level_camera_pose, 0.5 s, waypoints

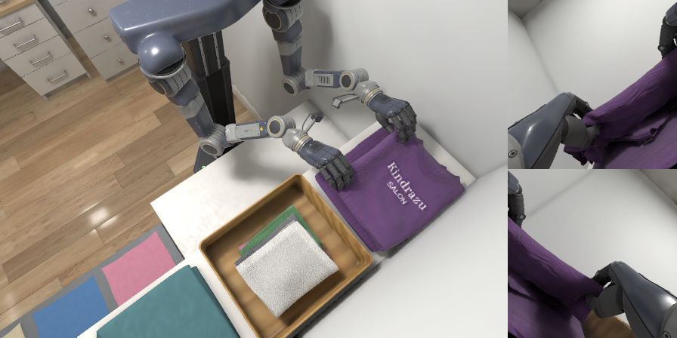R 245 794 287, 58 44 -68, 31 -90 -32, 4, tips 15 42 122, 22 62 126, 4 60 125, -13 57 122, -28 57 110. L 418 794 412, 46 46 -76, -20 89 41, 2, tips 19 -43 122, 22 -61 126, 4 -59 125, -13 -55 122, -28 -56 109. Base. Camera 1286, 0 93 37, 100 0 0
R561698322558544432531410468004t500500500i500500500m500500500r500500500l500500500 L605698353546546424480589541002t500500500i500500500m500500500r500500500l500500500 B500500500

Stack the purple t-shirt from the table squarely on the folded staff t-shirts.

R557705328558543431530410470000t503516493i499487495m500493497r500498499 L600705359547543423481590539000t499482492i499515495m500506497r500501500
